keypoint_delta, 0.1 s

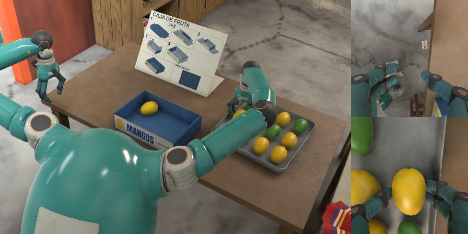R 328 1006 1217, -1 100 0, -81 -1 58, 49, tips 0 -35 145, 12 33 147, -12 30 147. L -438 885 1159, 0 100 -1, 56 1 83, 39, tips 0 29 145, 12 -27 146, -12 -27 146. Base. Camera 1839, 3 64 76, 100 -5 0

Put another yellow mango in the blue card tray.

R499454500485500511514500491t500515497i500489498m500492498 L500500500502500504498500496t500500500i500500500m500501500 B500500500
